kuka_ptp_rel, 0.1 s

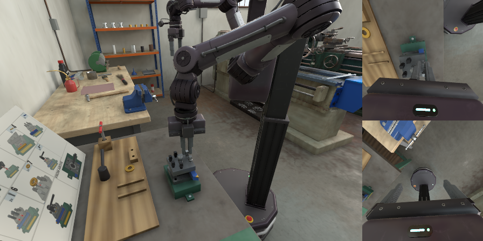R joints 156 3 -125 83 -77 68 157, 443 -20 358, 0 0 -100, 0 -100 0, 110. L joints 39 138 -56 127 -63 25 -147, 213 515 118, 0 0 -100, -89 -45 0, 11. Torso joints 692. Base. Camera 60 961 481, 31 -83 -47, -94 -34 -3

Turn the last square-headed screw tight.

L: PTP_REL {A1 -0.30, A2 -0.16, A3 0.28, A4 -0.13, A5 -0.20, A6 0.10, A7 -0.07}
L: GRIP(25.6)
